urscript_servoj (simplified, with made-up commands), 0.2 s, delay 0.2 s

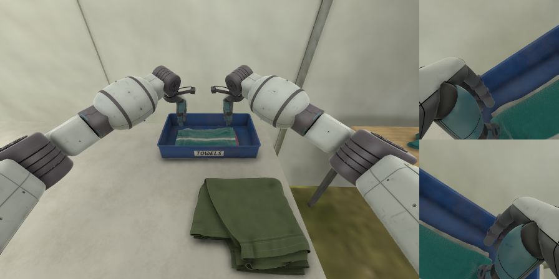R joints 102 23 -65 69 48 -77 41, 958 -92 97, -12 0 -99, 99 -1 -12, 37, tips 21 30 153, 30 86 154, 6 88 154. L joints 102 28 -65 71 50 -76 39, 952 141 96, -12 0 -99, -99 0 12, 31, tips 22 -34 152, 29 -84 154, 6 -88 154. Torso joints 395. Base. Head 0 39. Camera 235 0 556, 78 0 -63, 0 -100 0
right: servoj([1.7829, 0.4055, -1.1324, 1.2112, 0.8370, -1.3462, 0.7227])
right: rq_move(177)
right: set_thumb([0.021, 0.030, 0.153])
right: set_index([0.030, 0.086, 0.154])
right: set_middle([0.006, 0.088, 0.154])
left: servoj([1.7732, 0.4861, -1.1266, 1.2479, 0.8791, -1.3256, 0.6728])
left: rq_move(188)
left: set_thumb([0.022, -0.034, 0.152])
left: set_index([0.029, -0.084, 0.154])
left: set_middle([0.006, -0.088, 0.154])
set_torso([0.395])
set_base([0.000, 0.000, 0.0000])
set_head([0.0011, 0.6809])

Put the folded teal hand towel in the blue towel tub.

right: servoj([1.7584, 0.3880, -1.1356, 1.1665, 0.8270, -1.3122, 0.7066])
right: rq_move(181)
right: set_thumb([0.021, 0.031, 0.153])
right: set_index([0.030, 0.085, 0.154])
right: set_middle([0.006, 0.087, 0.154])
left: servoj([1.7595, 0.4711, -1.1493, 1.2020, 0.8842, -1.2884, 0.6626])
left: rq_move(182)
left: set_thumb([0.022, -0.033, 0.153])
left: set_index([0.030, -0.086, 0.154])
left: set_middle([0.006, -0.086, 0.154])
